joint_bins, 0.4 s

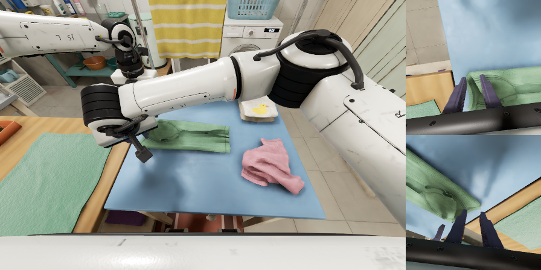R joints 98 -14 -97 87 -112 72 -104, 421 216 859, 43 25 -87, -52 86 -1, 32. L joints 110 31 -118 79 -69 77 39, 544 208 856, 0 0 -100, -4 -100 0, 34. Torso joints 266. Base. Head 0 52. Camera 145 0 1227, 61 0 -79, 0 -100 0

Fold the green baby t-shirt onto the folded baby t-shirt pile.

124 127 122 128 123 124 131 63 124 128 127 130 125 123 130 67 128 128 128 128 128 128
